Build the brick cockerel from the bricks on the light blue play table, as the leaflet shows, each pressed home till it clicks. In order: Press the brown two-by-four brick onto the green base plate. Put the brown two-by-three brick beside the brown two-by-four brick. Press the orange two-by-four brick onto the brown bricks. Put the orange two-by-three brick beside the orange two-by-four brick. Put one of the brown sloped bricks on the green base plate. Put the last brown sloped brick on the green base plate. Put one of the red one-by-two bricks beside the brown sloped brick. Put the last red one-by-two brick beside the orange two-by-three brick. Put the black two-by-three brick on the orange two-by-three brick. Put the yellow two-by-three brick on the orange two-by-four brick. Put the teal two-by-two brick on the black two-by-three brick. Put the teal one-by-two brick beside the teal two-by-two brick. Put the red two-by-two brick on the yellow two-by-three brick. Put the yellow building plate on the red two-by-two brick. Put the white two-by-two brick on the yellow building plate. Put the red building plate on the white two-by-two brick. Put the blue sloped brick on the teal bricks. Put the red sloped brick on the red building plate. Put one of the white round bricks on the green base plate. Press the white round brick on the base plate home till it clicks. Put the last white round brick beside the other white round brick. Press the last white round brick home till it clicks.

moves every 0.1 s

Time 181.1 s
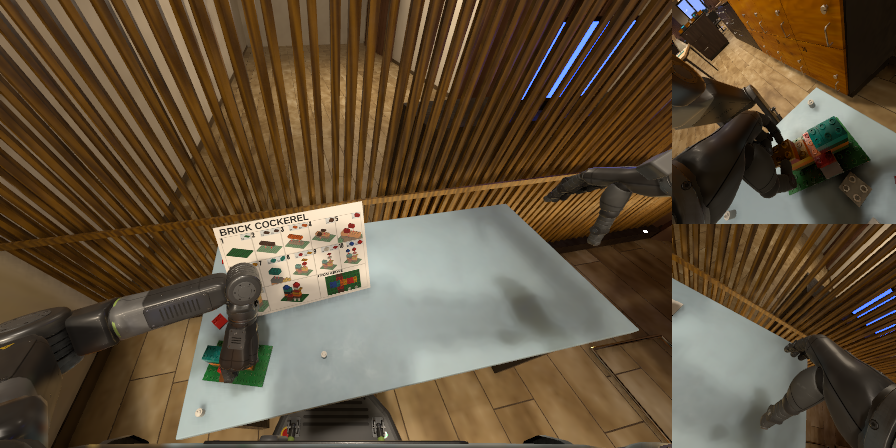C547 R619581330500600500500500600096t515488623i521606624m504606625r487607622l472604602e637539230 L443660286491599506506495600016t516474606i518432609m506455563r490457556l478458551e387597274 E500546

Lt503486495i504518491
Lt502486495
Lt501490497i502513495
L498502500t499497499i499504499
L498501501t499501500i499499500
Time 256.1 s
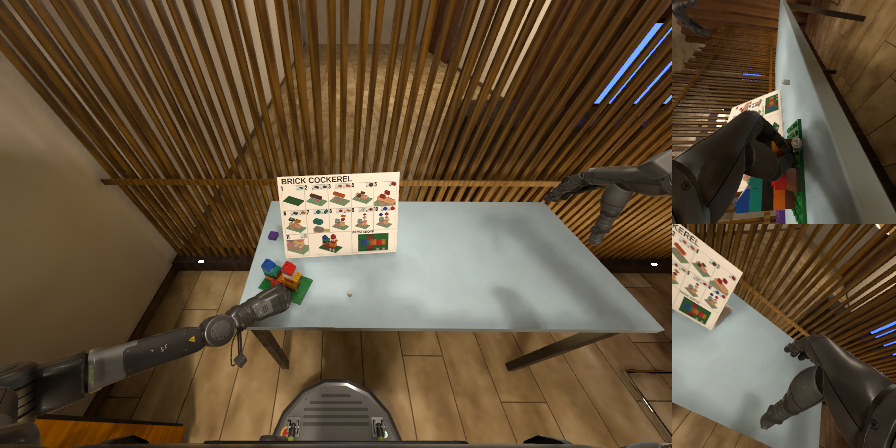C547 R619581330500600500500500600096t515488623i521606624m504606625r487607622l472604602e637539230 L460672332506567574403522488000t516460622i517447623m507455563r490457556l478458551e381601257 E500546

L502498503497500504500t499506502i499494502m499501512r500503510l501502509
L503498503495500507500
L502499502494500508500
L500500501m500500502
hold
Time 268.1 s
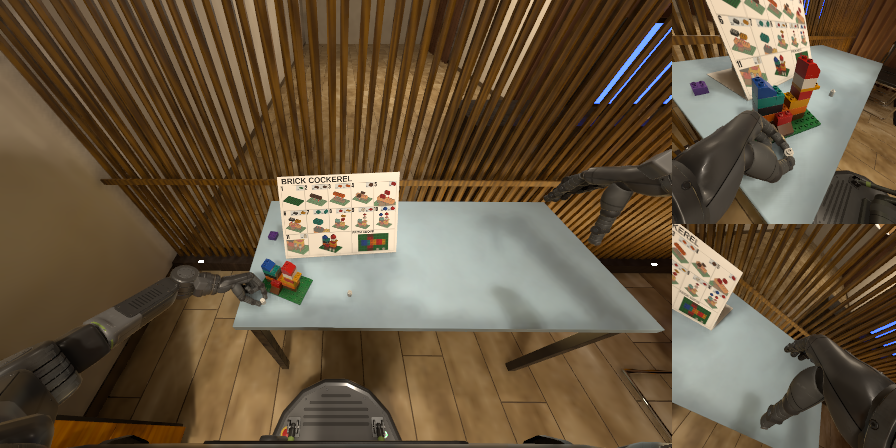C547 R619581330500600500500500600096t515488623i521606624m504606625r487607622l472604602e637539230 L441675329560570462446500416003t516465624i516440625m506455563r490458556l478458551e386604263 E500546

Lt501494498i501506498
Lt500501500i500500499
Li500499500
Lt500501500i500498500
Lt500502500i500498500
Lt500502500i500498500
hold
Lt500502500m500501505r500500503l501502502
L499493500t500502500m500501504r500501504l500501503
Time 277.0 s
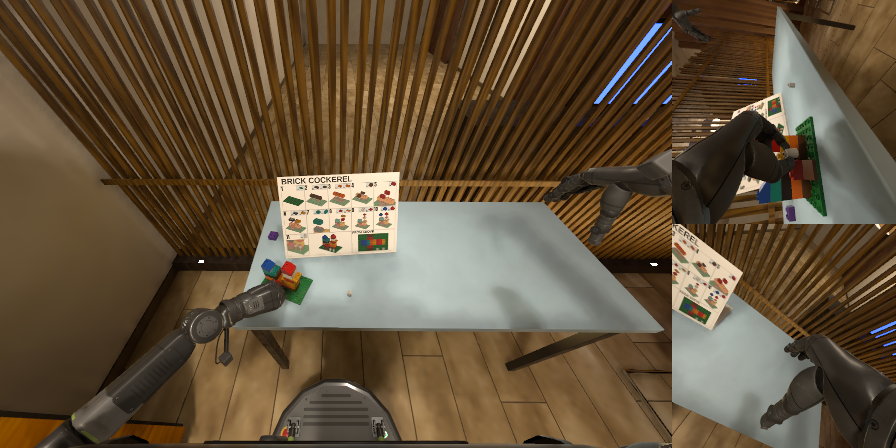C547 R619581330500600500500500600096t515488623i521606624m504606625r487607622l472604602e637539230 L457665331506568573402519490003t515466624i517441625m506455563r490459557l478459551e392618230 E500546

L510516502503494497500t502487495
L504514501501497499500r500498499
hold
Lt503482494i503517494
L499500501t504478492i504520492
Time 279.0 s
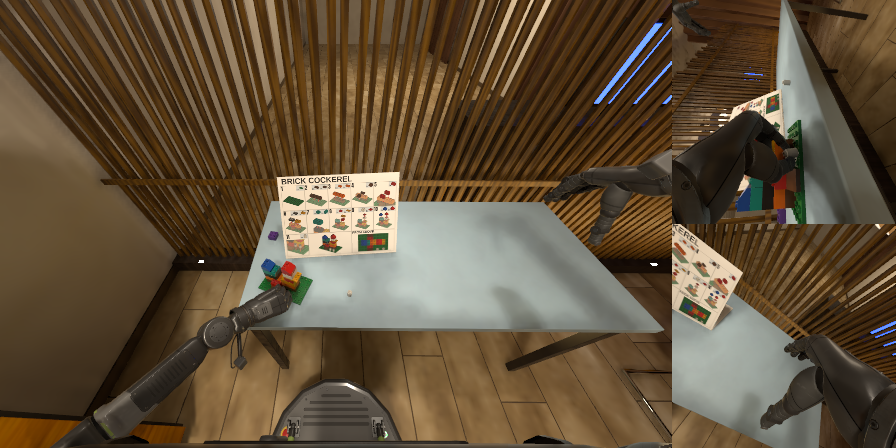C547 R619581330500600500500500600096t515488623i521606624m504606625r487607622l472604602e637539230 L459673332506566575404523487003t516466624i516441625m506455563r490457556l478458551e395620232 E500546

L501500502499500500500t501488496
L502500503t501489496i501511496
L502499503498500502500t501490497i501510496
L503498503495501506500
L503498503492500510500t501487496i502512496
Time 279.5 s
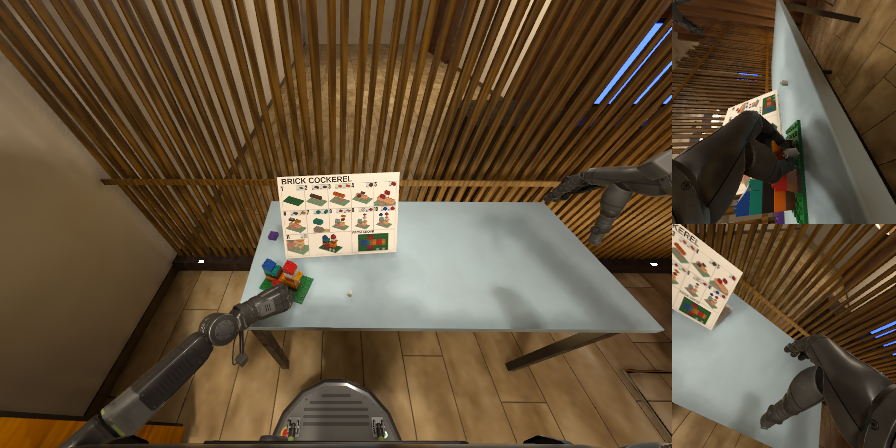C547 R619581330500600500500500600096t515488623i521606624m504606625r487607622l472604602e637539230 L461672332503570572402517487004t516466624i516441625m506455563r490457556l478458551e397622232 E500546

L502499503490500512500t502483494i503516494
L501500503491499512500t502481493i503518493
L500501503494499508500
L499502501
L498503500
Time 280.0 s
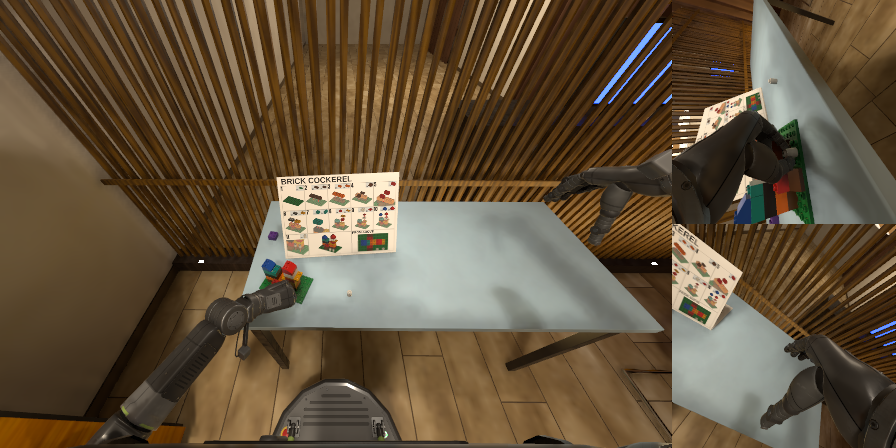C547 R619581330500600500500500600096t515488623i521606624m504606625r487607622l472604602e637539230 L461673333492576564401503485003t516465623i516440625m506455563r490457556l478458551e405627233 E500546

L498504500
Lt502483494
hold
hold
L499501501t501492497i502509497
L499500501t500499500i500501500
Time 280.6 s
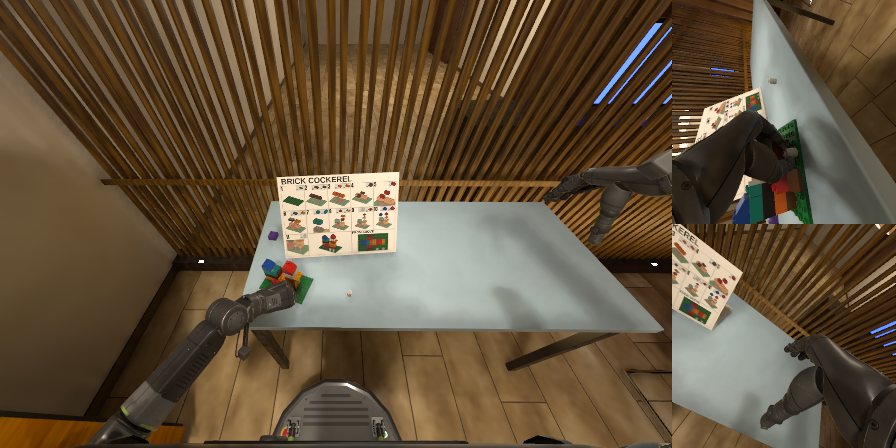C547 R619581330500600500500500600096t515488623i521606624m504606625r487607622l472604602e637539230 L461673333492576564401503485003t516466623i516440625m506455563r490457556l478458551e405627233 E500546

L500499501t500501500i500499500
L500498501t500501500i500499500
L500495501t500502500i500498500
L499492501
L497491500
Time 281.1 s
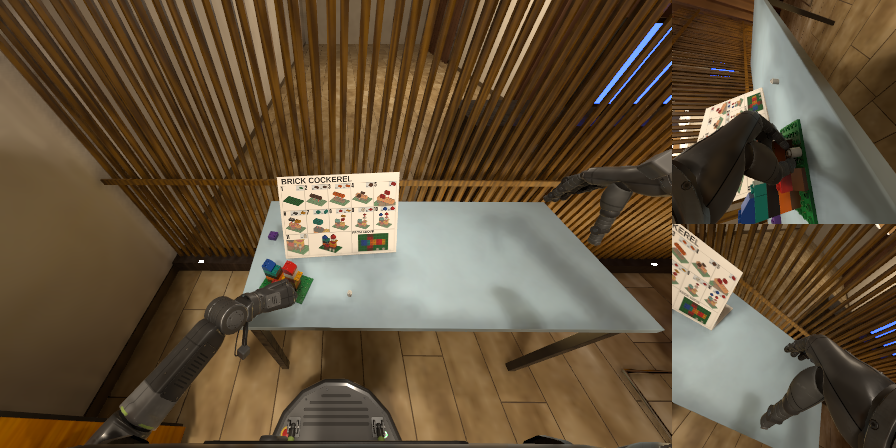C547 R619581330500600500500500600096t515488623i521606624m504606625r487607622l472604602e637539230 L461671333492576564401503485008t515468624i516437625m506455563r490457556l478458551e405627233 E500546

L494493499t500501500m500500502r500501502l500501501
L491495499t500502500i500499500m500502506r500503503l500500503
L489498499m500501504r500502506l500501503
L491501499m500502505r500501504l501502506
L494503500m500502504
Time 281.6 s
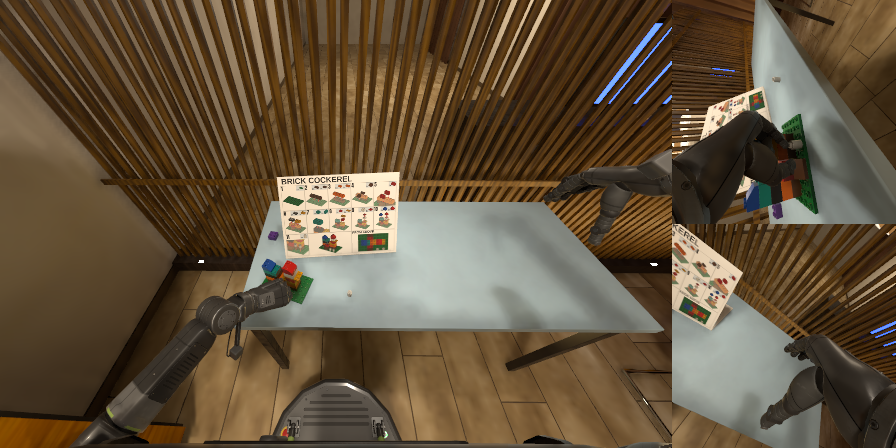C547 R619581330500600500500500600096t515488623i521606624m504606625r487607622l472604602e637539230 L457669332492576564401503485009t515470624i516435625m506457569r490460562l478460556e402625232 E500546

L497505500i499500500m500501504r500500502
L499507500r500500502l500500502
L499509498r500500502
L499509498m500499501r500500502
L498509498m500499501
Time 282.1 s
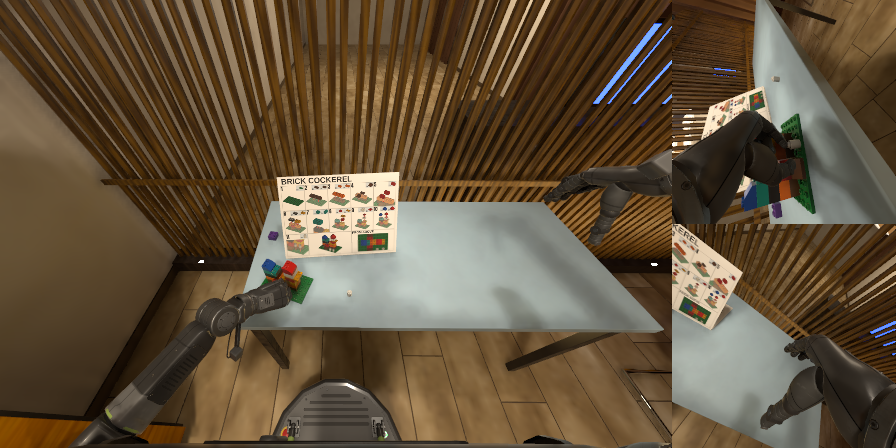C547 R619581330500600500500500600096t515488623i521606624m504606625r487607622l472604602e637539231 L457670333493576565401504485009t515470624i515434625m506457572r490460565l478461559e401625232 E500546

Lm500499501
Lm500499501
Li500502500
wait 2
L499504500
L500499501
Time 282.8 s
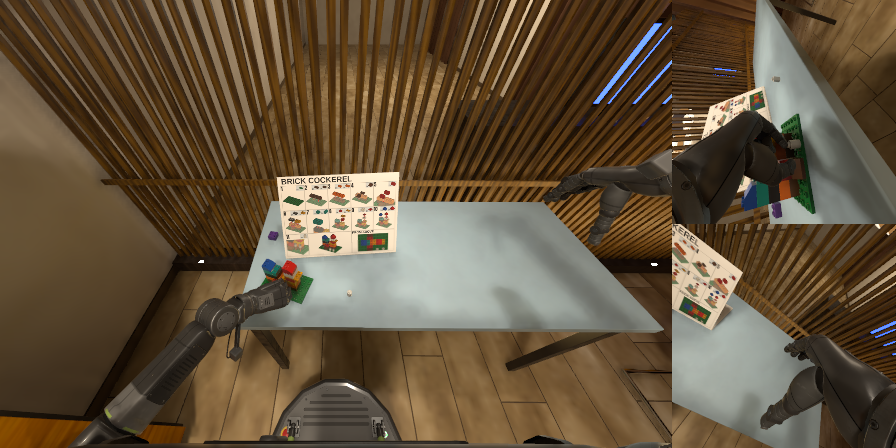C547 R619581330500600500500500600096t515488623i521606624m504606625r487607622l472604602e637539231 L457670332493576565401504485010t515470624i515434626m506456573r490460565l478460559e401625232 E500546

L500494501i501503500
L500488501
L499472501i500502499e498499502
L499457501t500503501i500497500m500500501r500500501e496497504
L499448500e493495507
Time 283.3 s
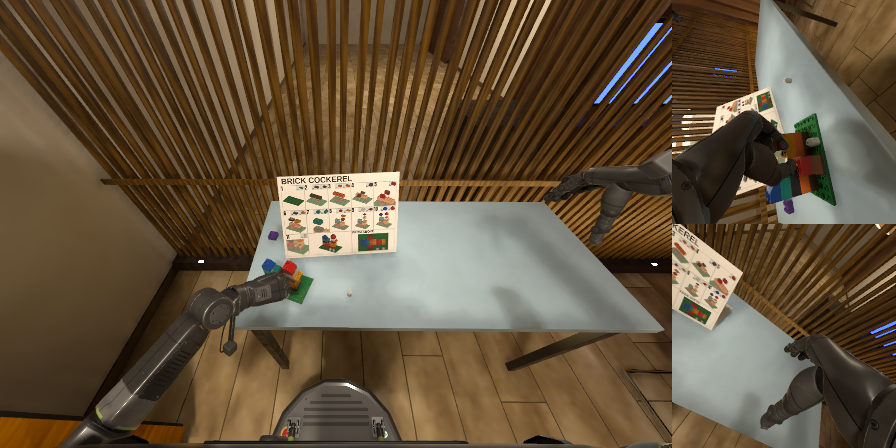C547 R619581330500600500500500600096t515488623i521606624m504606625r487607622l472604602e637539230 L457657332492576564401503485011t515472624i516436625m506456574r490460566l478460559e400624233 E500546

L499446499e491494511
L502454499499501500500i499499500e494496514
L507463501499502500500i499499500
L517475502500503500500
L527486502500505500500
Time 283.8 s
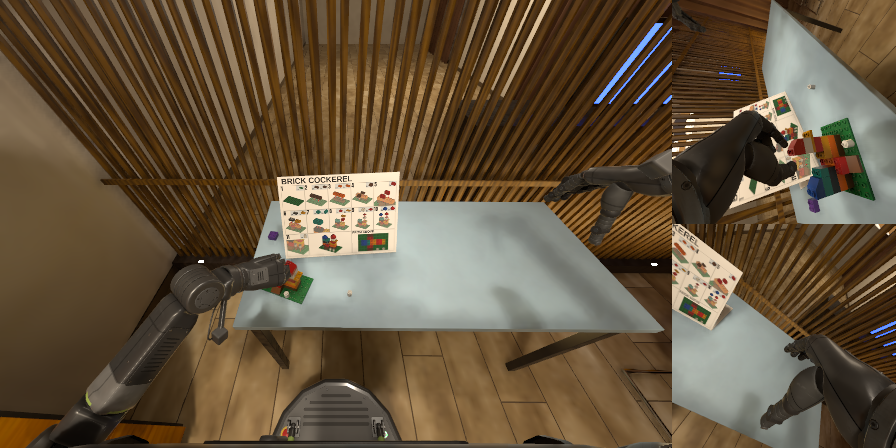C547 R619581330500600500500500600096t515488623i521606624m504606625r487607622l472604602e637539230 L461639332494577564401502487013t515473625i515434626m506456574r490460566l478460559e399623240 E500546

L540497503500507500500
L549506504500509501500e530515524
L556517504500510501500e537516521
L558524504500511500500e538515518
L559531504500511500500
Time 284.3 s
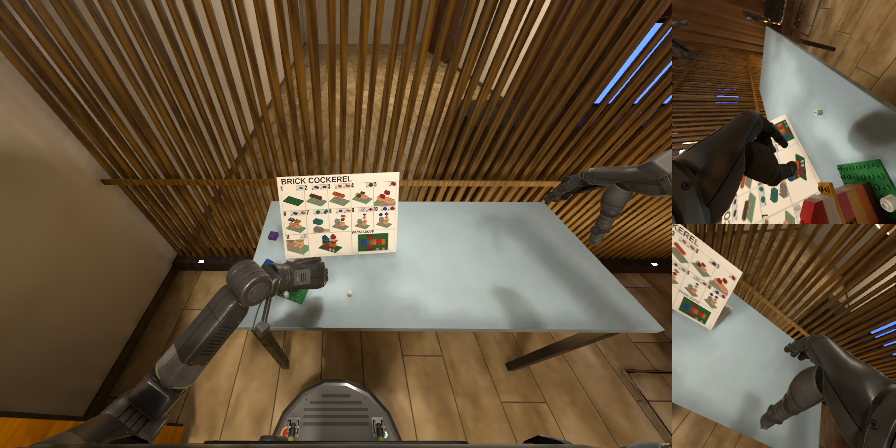C547 R619581330500600500500500600096t515488623i521606624m504606625r487607622l472604602e637539230 L489645334504577564400501505013t515473625i515434626m506456574r490460566l478460559e413630251 E500546

L555534503500510500500
L550536503500509500500
L541535502500508500500
L529532502500506500500
L517526501e514503500
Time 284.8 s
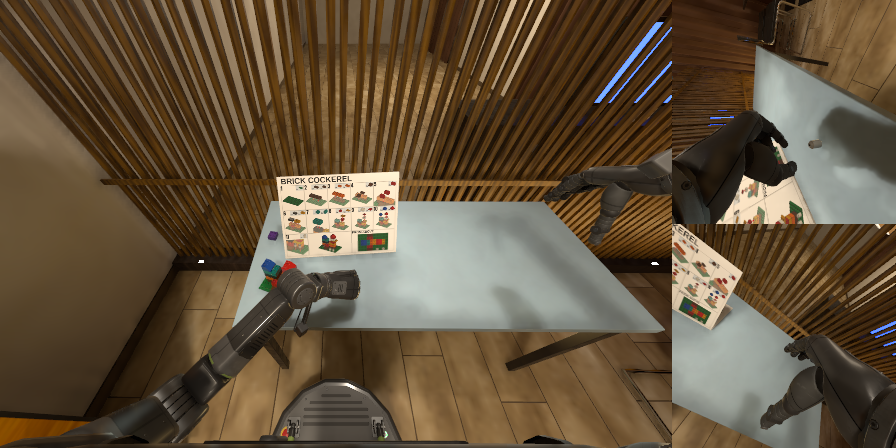C547 R618581330500600500500500600096t515488623i521606624m504606625r487607622l472604602e637539230 L510662335511577563402500518013t515473625i515434626m506456574r490460566l478460559e427633257 E500546

L507515501e508502498
L501506500500501500500e503501498
hold
hold
L499499500
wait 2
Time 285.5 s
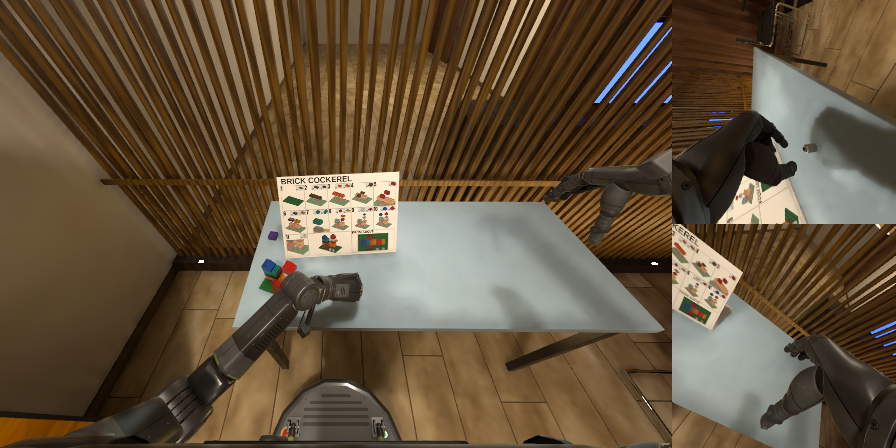C547 R618581330500600500500500600096t515488623i521606624m504606625r487607622l472604602e637539230 L512665335512577563402500519013t515473625i515434626m506456574r490460566l478460559e429633256 E500546

hold
L501509500
L503519500500500499500
L502524499
L500521500t500496500i500503500
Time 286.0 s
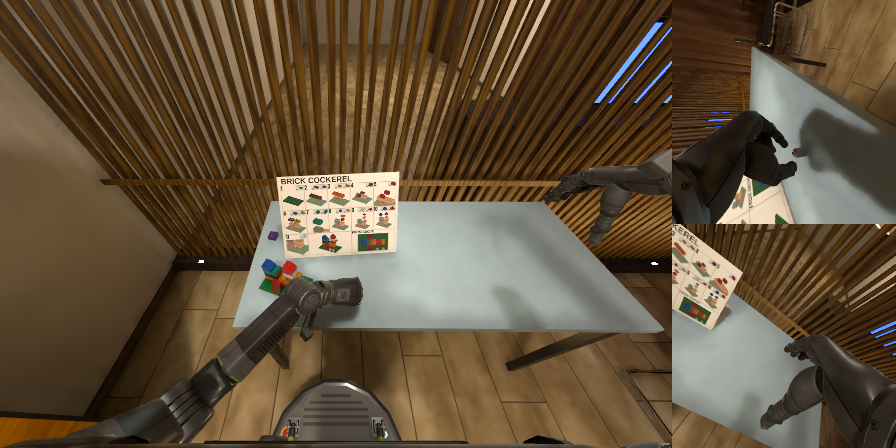C547 R618581330500600500500500600096t515488623i521606624m504606625r487607622l472604602e637539230 L513672335512577563402501519013t515473625i515434626m506456574r490460566l478460559e430634256 E500546

L500515500t500494500i501506500
L500507500t500494500
L500502500t500494498i500506498
Lt501484495i502515495m500500497r500499498l501500498
Lt501486496i502513496r500500497
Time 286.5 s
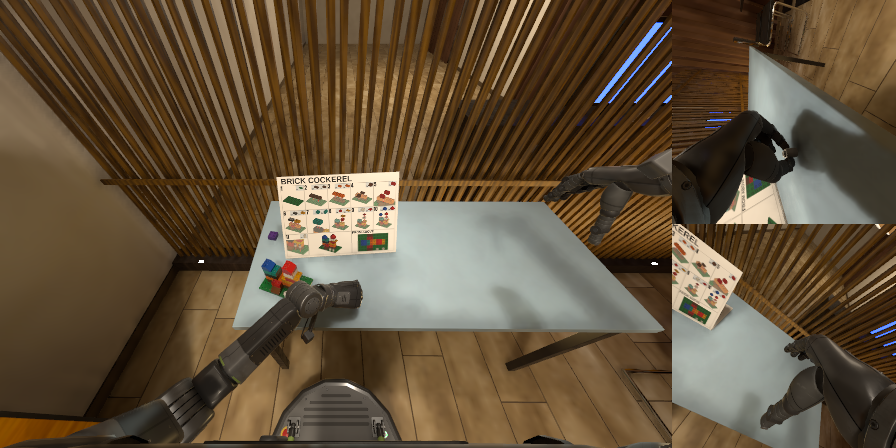C547 R618581330500600500500500600096t515488623i521606624m504606625r487607622l472604602e637539230 L513675335512577563402500519003t515466624i516440625m507456573r490460565l479460558e430634256 E500546

Lt502481493i503518493m500500497r500500497l501500497
Lt503478492i504521492m500500497r500500497
Lt502482493i503518493m500500497r500500497l500500498
Lt502485495i502516494m500500497r500500497l500500498
L498500500t502487496i501513495m500500497r500500497l500500498
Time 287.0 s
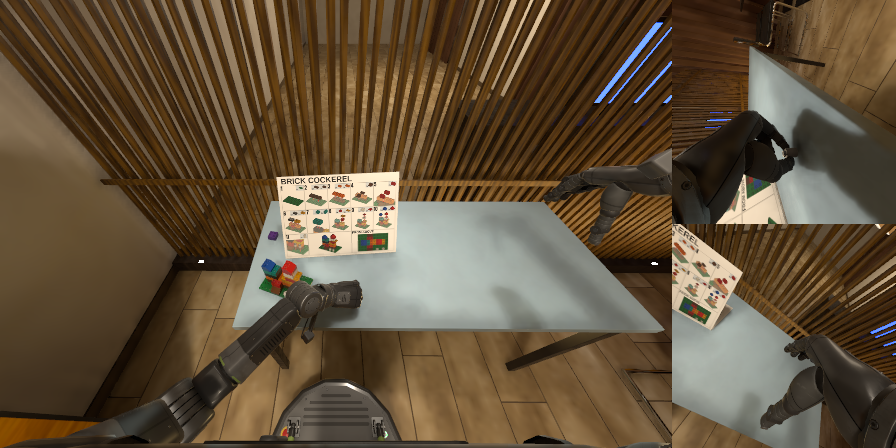C547 R618581330500600500500500600096t515488623i521606624m504606625r487607622l472604602e637539230 L513675335512577563402501519002t515465624i516441625m507456568r490460560l479460555e430634256 E500546

Lt502489496i502511496m500500497l500499498
Lt501490497i501510497m500500497r500499497l500499498
Lt501491497i501509497m500500497l500499498
hold
Lm500499498r499499499l500499499
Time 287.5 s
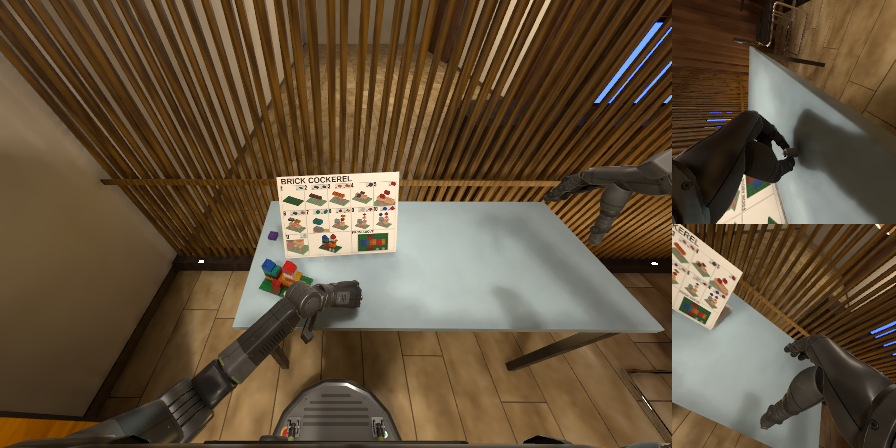C547 R618581330500600500500500600096t515488623i521606624m504606625r487607622l472604602e637539230 L513675334512577563402501519003t515466624i516440625m507456564r490459557l479459552e430634255 E500546

L499495501l500499499
L498488501t502489497i502511497r500498499
L493484500500498499500t502488496i502512496
L485485498499497498500
L474488497499495496500t501489497i501511496
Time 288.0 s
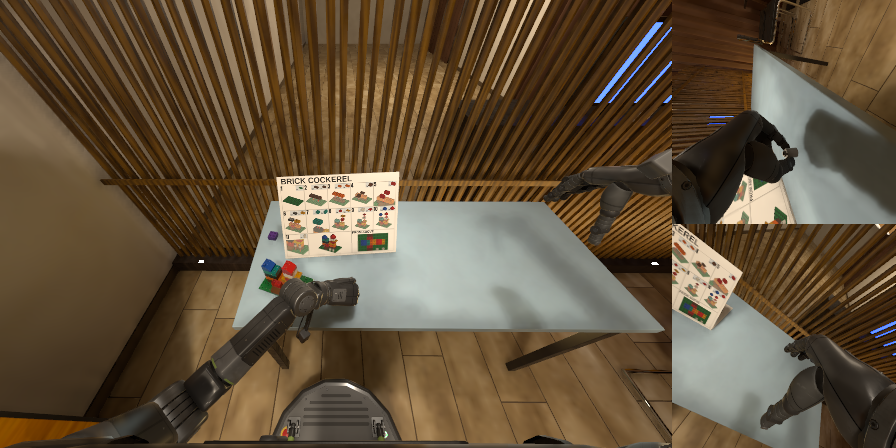C547 R618581330500600500500500600096t515488623i521606624m504606625r487607622l472604602e637539230 L509669334512577563401502516003t515466624i516441625m507455563r490457556l478458551e428634254 E500546

L462490497498492495500t501490497i501510496e476498479
L452492495498489493500i501509497e470496472
L444493494499488491500e464492468
L440495493499487491500t502487496i502512496
L441498494499487491500
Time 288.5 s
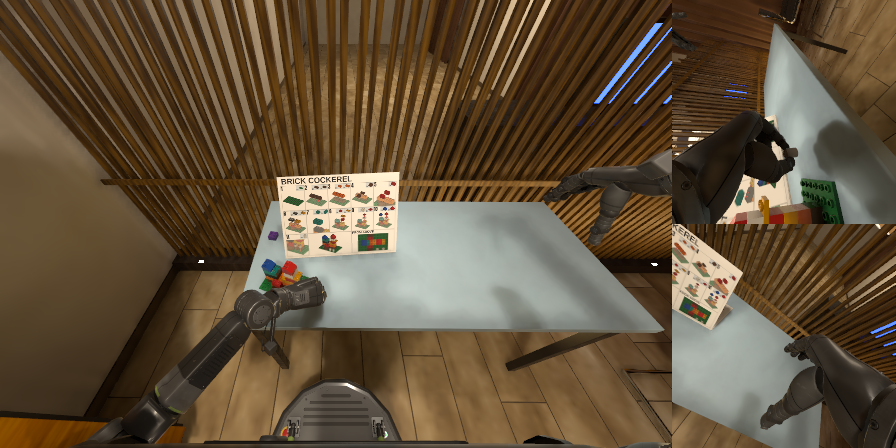C547 R618581330500600500500500600096t515488623i521606624m504606625r487607622l472604602e637539230 L483666331510577563401516496003t515466624i516441625m507455563r490457556l478458551e412630241 E500546

L448501495500488492500
L457504496501490493500
L469507497501493495500e482489485
L481511498
L491510500500498499500
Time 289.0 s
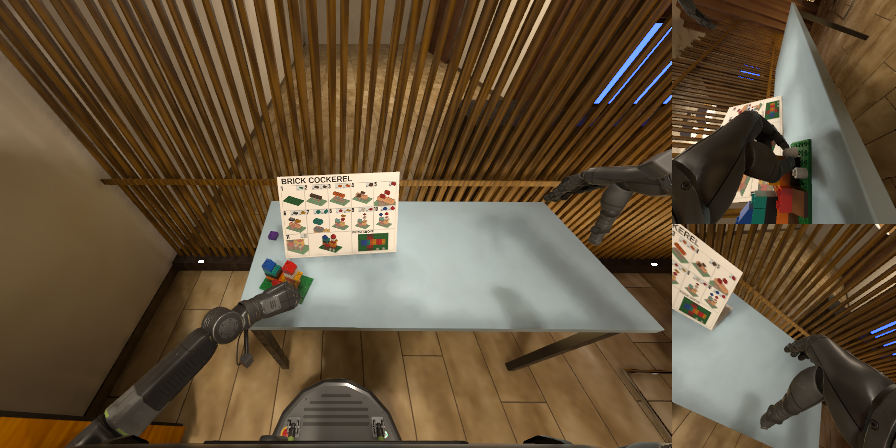C547 R619581330500600500500500600096t515488623i521606624m504606625r487607622l472604602e637539230 L467669329509576565405525484003t515466624i516441625m507455563r490457556l478458551e399623232 E500546

L496506501
hold
hold
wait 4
L501504502
L503508503500500499500
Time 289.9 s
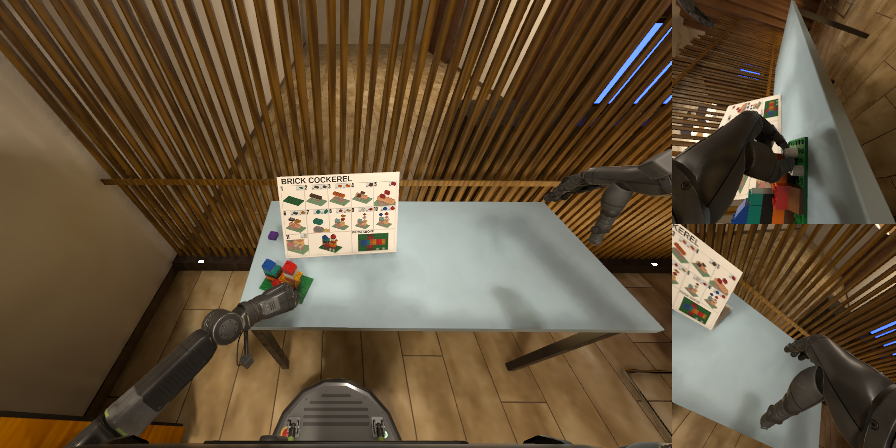C547 R619581330500600500500500600096t515488623i521606624m504606625r487607622l472604602e637539230 L466670329509576565405525483003t515466624i516441625m507455563r490457556l478458551e399623232 E500546

L502508503
L500505502
L500502501t501488496
hold
L501500501
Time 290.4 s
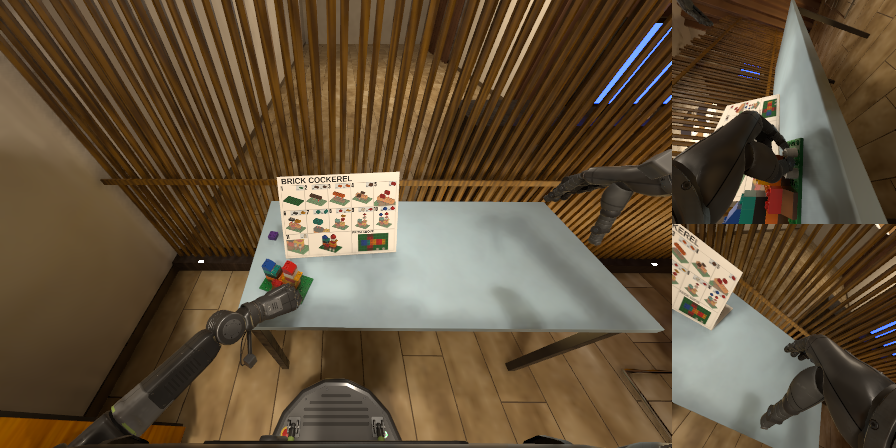C547 R619581330500600500500500600096t515488623i521606624m504606625r487607622l472604602e637539230 L467672330509575565405526483003t515466624i516441625m507455563r490457556l478458551e400624233 E500546

L502500501
L502500501500500501500
L502500501500500503500
L503500500499501508500
L504500501497501512500
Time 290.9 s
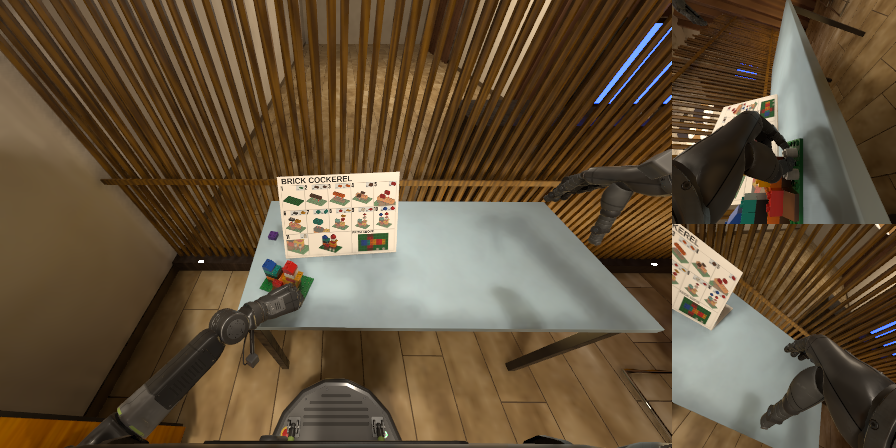C547 R619581330500600500500500600096t515488623i521606624m504606625r487607622l472604602e637539230 L469672330506576565404521484003t514466624i516441625m507455563r490457556l478458551e403626233 E500546

L504500501497500515500
L503500502497499515500
L501501501
L499502501499500503500
L498502500500500501500
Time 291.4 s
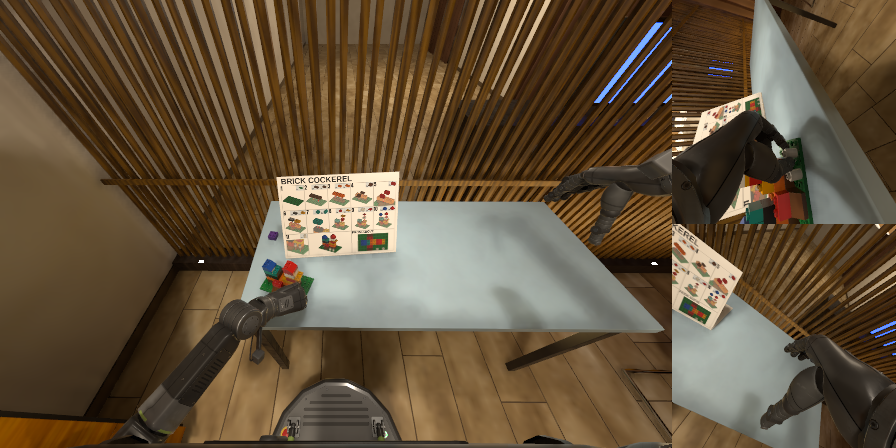C547 R619581330500600500500500600096t515488623i521606624m504606625r487607622l472604602e637539230 L469673330492578562402503483003t514466624i516441625m507455563r490457556l478458551e411630233 E500546

Lt503488497
hold
hold
hold
Lt503490497i502511497
L498502500t503491497i502509497
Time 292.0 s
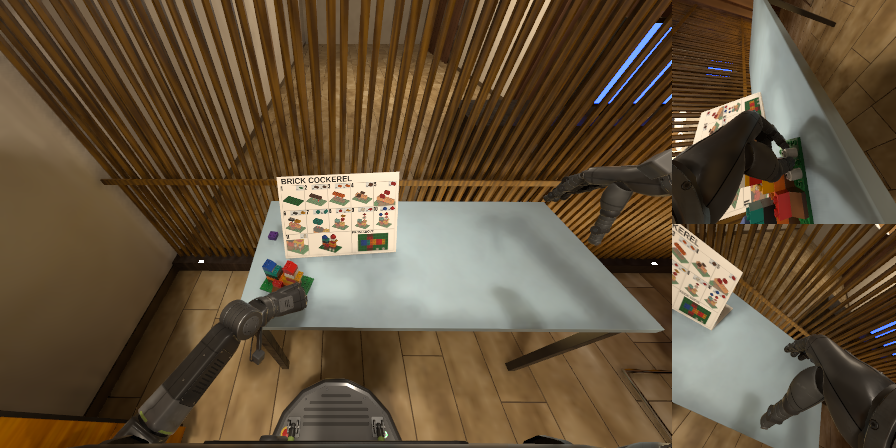C547 R619581330500600500500500600096t515488623i521606624m504606625r487607622l472604602e637539230 L469673330491578562401502483003t515466624i516440625m507455563r490457556l478458551e411630232 E500546

Lt503492497i501509497
L498503500t503494498i501508497
L499503500t502492498i501509497r499500500
Lt502488497i502513496
Lt502483495i503517494
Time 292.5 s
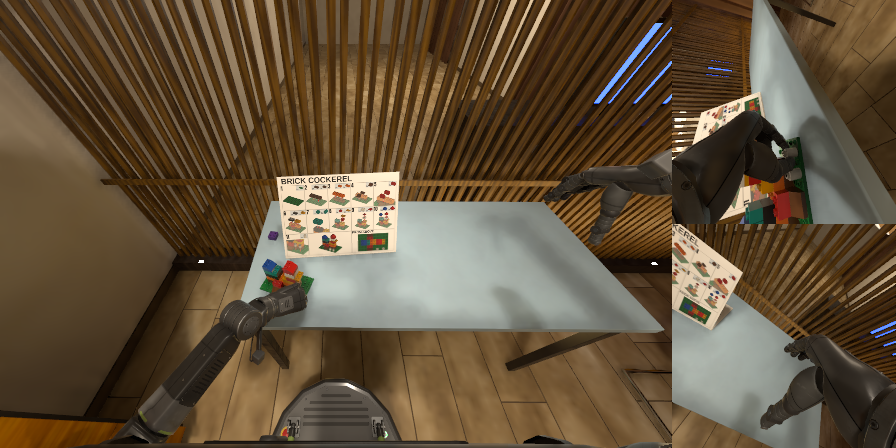C547 R619581330500600500500500600096t515488623i521606624m504606625r487607622l472604602e637539230 L469673330491578562401502483003t515466624i516440625m507455563r490457556l478458551e411630232 E500546

Lt503483494
Lt503485495i503516494
Lt502488496i502513495
Lt501494498i501507498
L499500500t500499500i500501500
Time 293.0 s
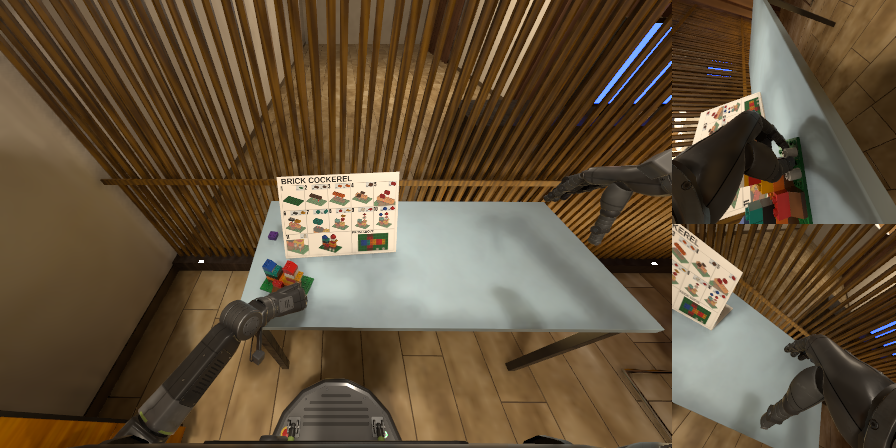C547 R619581330500600500500500600096t515488623i521606624m504606625r487607622l472604602e637539230 L469673330491578562401502483003t515466624i516440625m507455563r490457556l478458551e411630232 E500546

L500499500t500501500i500499500
Lt500501500i500499500
L500497501t500502500i500498500
L499493501i500498500
L498490501t501502500
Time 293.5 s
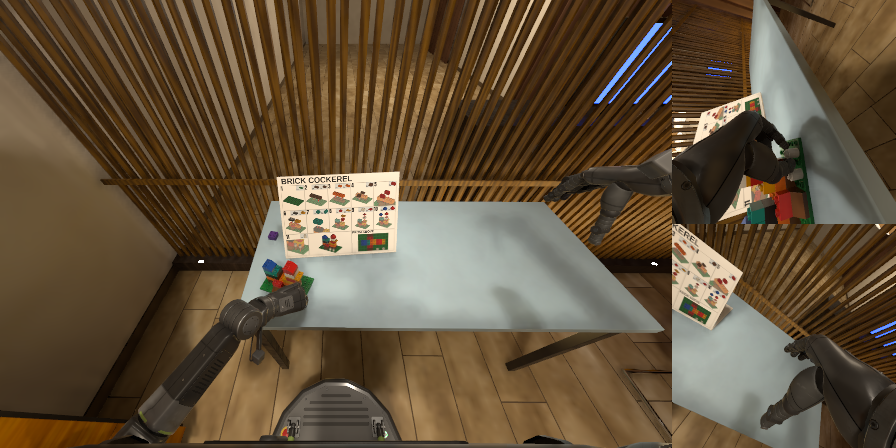C547 R619581330500600500500500600096t515488623i521606624m504606625r487607622l472604602e637539230 L470672330491578562401502483007t515469624i516438625m507455563r490457556l478458551e411630232 E500546

L495490500m500500501
L492493499t500502500m500500502r500502503l500501501
L489497497i500499500m500501507r500502506l501502505
L490500497m500501504r500501504l500502504
L493501499m499501507r500500502l501501505
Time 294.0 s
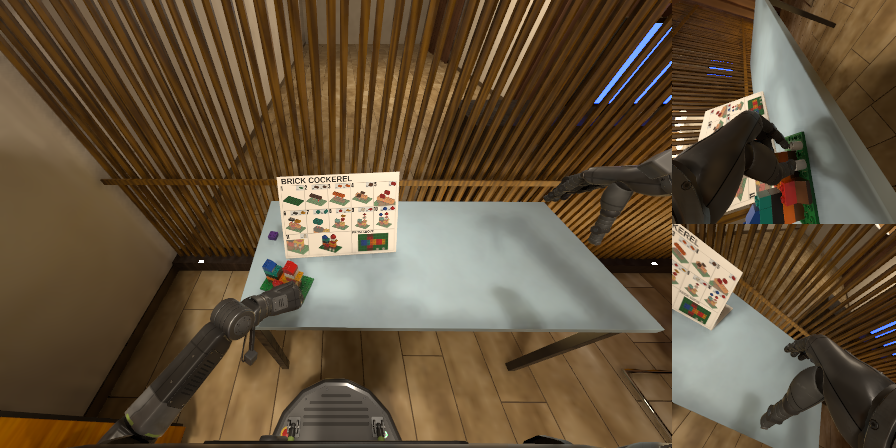C547 R619581330500600500500500600096t515488623i521606624m504606625r487607622l472604602e637539230 L466669329491578562401502483010t515471624i516435625m507456568r490459561l478460555e407628231 E500546

L497503500m499500505r500500502l501501504
L498506500e502501498
L499508499i499501500m500500502r500500502l500500502e503501497
L499509499r500500502e503501498
L499509499r500500502e502501499
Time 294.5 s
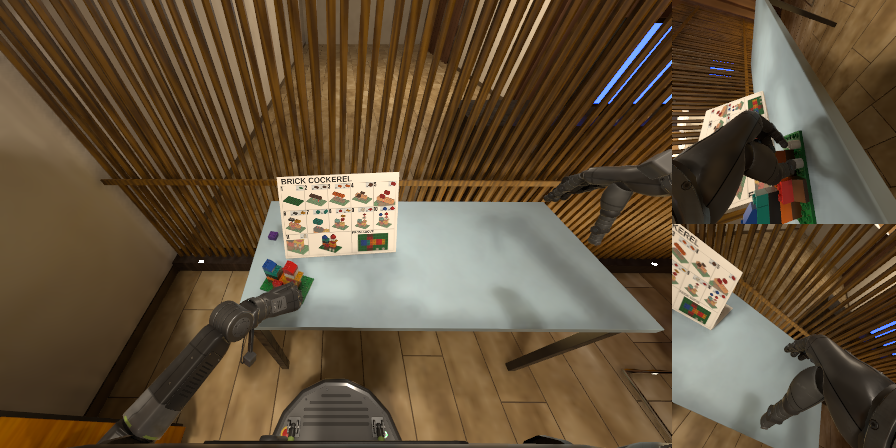C547 R619581330500600500500500600096t515488623i521606624m504606625r487607622l472604602e637539230 L466670329491577563402503483010t515471624i515434626m506457573r490459564l478461559e407628231 E500546

Li500502500e501501499
hold
hold
L499503500
L499498500i500502500
L500494501
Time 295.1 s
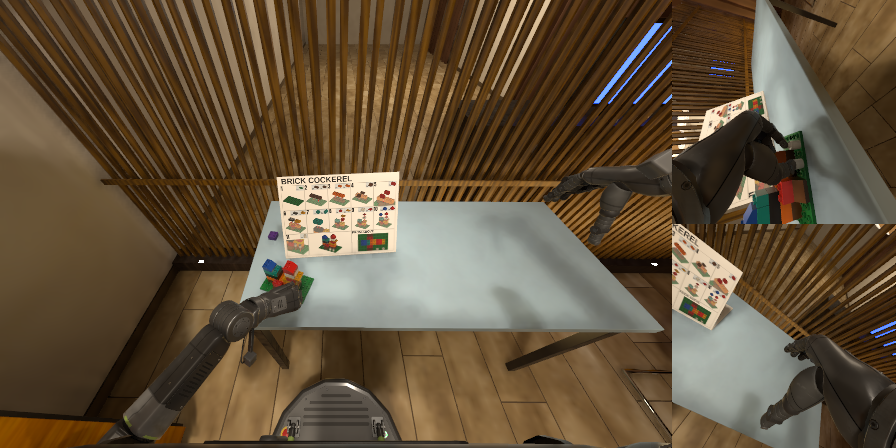C547 R619581330500600500500500600096t515488623i521606624m504606625r487607622l472604602e637539230 L466670329491578562402503483010t515471624i515435626m506457573r490459565l478461559e407628231 E500546

L499490501
L494485501498496500500
L486483500495490499500i500499500r500500501
L474482499492482497500m500500501e511504489
L463482498489476496500e513505487
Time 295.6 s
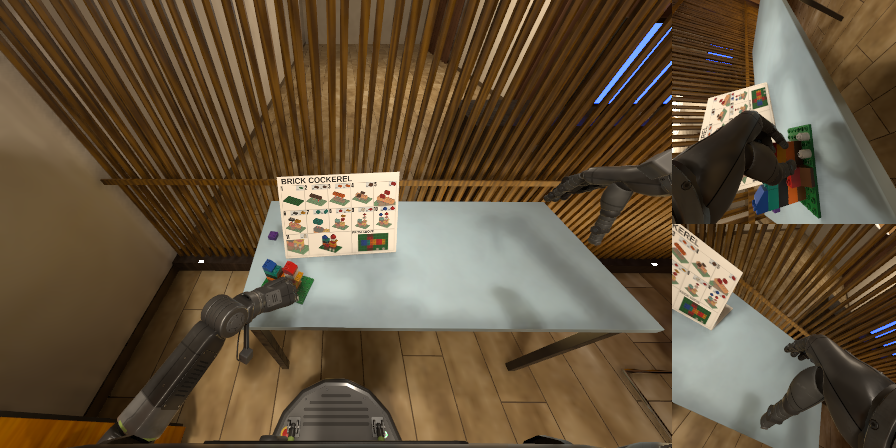C547 R619581330500600500500500600096t515488623i521606624m504606625r487607622l472604602e637539230 L460663328485582556405502470010t515471624i515435626m506457574r490459566l478461559e409629229 E500546

L453483498486469494500e514506490
L447483498484464492500e514506495
L442484499485462489500e514506500
L442485499486462487500
L440487499488461485500
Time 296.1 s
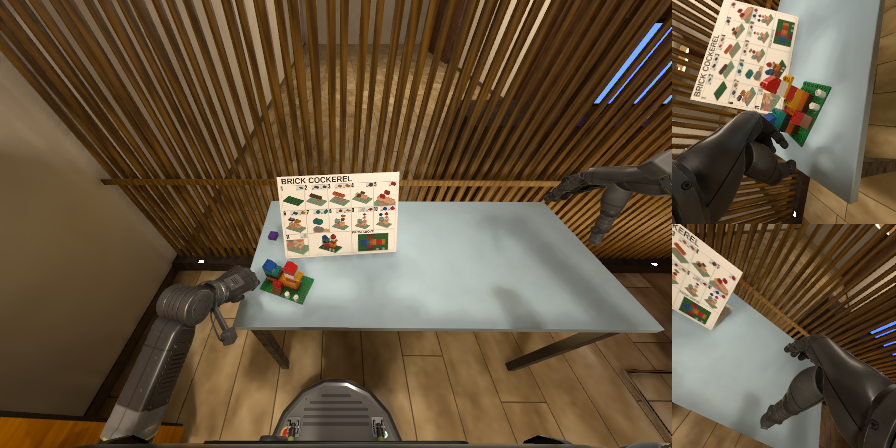C547 R619581330500600500500500600096t515488623i521606624m504606625r487607622l472604602e637539230 L437656326476594524433502425010t515471624i515435626m506457574r490459566l478461559e415632227 E500546

L442488498490462485500
L445491498493465485500
L451494498495469486500e508503508
L461499498497475489500
L472502499498482492500
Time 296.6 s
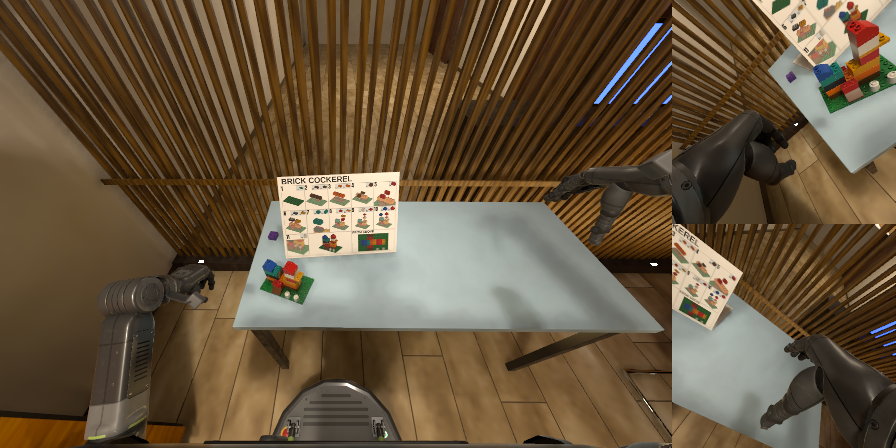C547 R619581330500600500500500600096t515488623i521606624m504606625r487607622l472604602e637539230 L411651324495600501488500401010t515471624i515435626m506457574r490459566l478461559e419633230 E500546

L485503500499490496500
L494501501
hold
L499500501
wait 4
L499501501
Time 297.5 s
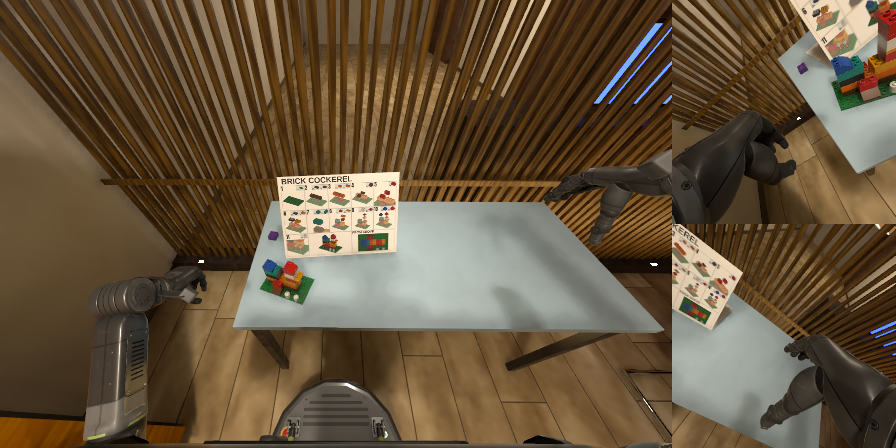C547 R619581330500600500500500600096t515488623i521606624m504606625r487607622l472604602e637539230 L406652323500600499500499400010t515471624i515435626m506457574r490459566l478461559e419633230 E500546

hold
hold
hold
hold
hold
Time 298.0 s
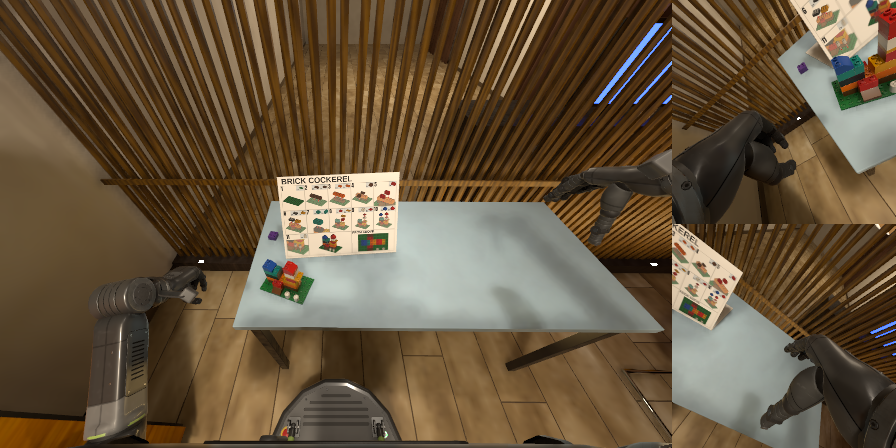C547 R619581330500600500500500600096t515488623i521606624m504606625r487607622l472604602e637539230 L406652323500600499500499400010t515471624i515435626m506457574r490459566l478461559e419633230 E500546

hold
hold
hold
hold
hold
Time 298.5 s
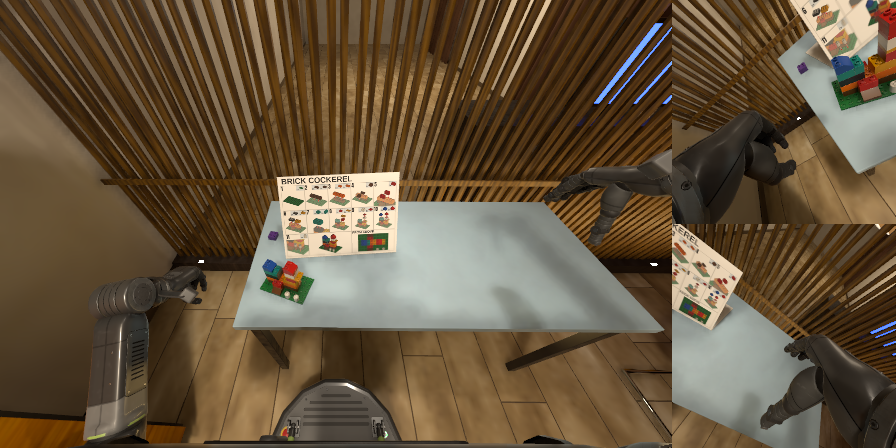C547 R619581330500600500500500600096t515488623i521606624m504606625r487607622l472604602e637539230 L406652323500600499500499400010t515471624i515435626m506457574r490459566l478461559e419633230 E500546

done
